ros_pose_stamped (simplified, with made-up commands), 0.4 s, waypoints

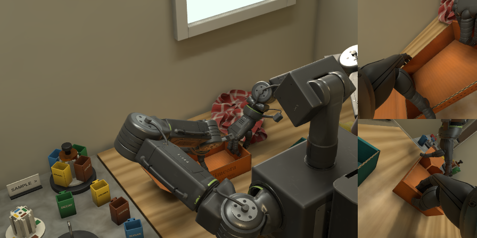R 502 -140 43, 0 0 -100, 6 100 0, 6, tips 13 33 102, 20 51 104, 5 52 104, -8 35 51, -18 34 47. L 524 18 53, 0 0 -100, -100 5 0, 81, tips 13 31 89, 18 -110 90, 3 -110 91, -11 -111 87, -26 -105 70. Base. Camera -640 781 1186, 70 -43 -57, -55 -83 -5
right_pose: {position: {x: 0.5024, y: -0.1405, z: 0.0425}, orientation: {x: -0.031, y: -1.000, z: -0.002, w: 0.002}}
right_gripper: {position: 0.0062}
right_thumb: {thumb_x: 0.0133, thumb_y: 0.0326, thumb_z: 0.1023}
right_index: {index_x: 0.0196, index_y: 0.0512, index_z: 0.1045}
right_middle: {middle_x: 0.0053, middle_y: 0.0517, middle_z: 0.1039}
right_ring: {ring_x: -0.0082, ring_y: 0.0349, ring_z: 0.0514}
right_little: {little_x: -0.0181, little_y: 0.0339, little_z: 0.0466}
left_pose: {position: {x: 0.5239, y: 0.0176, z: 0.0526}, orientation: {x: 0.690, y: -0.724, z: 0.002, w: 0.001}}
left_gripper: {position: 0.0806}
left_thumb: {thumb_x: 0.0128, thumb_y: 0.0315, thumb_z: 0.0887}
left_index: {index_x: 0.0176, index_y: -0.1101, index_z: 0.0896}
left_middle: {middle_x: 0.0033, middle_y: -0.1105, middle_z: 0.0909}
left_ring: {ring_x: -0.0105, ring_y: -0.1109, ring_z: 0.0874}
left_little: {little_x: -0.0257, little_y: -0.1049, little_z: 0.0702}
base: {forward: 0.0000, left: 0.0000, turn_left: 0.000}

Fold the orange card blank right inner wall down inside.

right_pose: {position: {x: 0.5024, y: -0.1405, z: 0.0425}, orientation: {x: -0.031, y: -0.999, z: -0.010, w: 0.001}}
right_gripper: {position: 0.0000}
right_thumb: {thumb_x: 0.0141, thumb_y: 0.0459, thumb_z: 0.0972}
right_index: {index_x: 0.0187, index_y: 0.0432, index_z: 0.1025}
right_middle: {middle_x: 0.0044, middle_y: 0.0458, middle_z: 0.1019}
right_ring: {ring_x: -0.0082, ring_y: 0.0349, ring_z: 0.0501}
right_little: {little_x: -0.0179, little_y: 0.0340, little_z: 0.0466}
left_pose: {position: {x: 0.5223, y: 0.0187, z: 0.0626}, orientation: {x: 0.690, y: -0.724, z: 0.002, w: 0.000}}
left_thumb: {thumb_x: 0.0127, thumb_y: 0.0276, thumb_z: 0.0923}
left_index: {index_x: 0.0177, index_y: -0.1025, index_z: 0.0945}
left_middle: {middle_x: 0.0033, middle_y: -0.1059, middle_z: 0.0934}
left_ring: {ring_x: -0.0105, ring_y: -0.1098, ring_z: 0.0888}
left_little: {little_x: -0.0257, little_y: -0.1051, little_z: 0.0702}
base: {forward: 0.0004, left: -0.0004, turn_left: 0.000}
